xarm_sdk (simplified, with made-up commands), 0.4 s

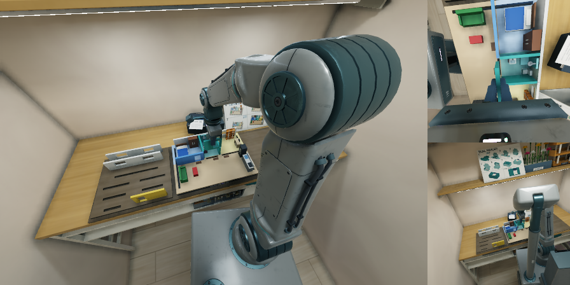R 423 112 157, -1 1 -100, 98 18 -1, 8. Base. Camera 1 143 644, 65 -6 -76, -9 -100 0
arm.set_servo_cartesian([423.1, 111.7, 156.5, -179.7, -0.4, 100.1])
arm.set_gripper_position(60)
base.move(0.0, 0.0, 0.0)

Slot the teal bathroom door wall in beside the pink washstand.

arm.set_servo_cartesian([422.7, 111.3, 95.9, -179.9, -0.2, 100.1])
arm.set_gripper_position(50)
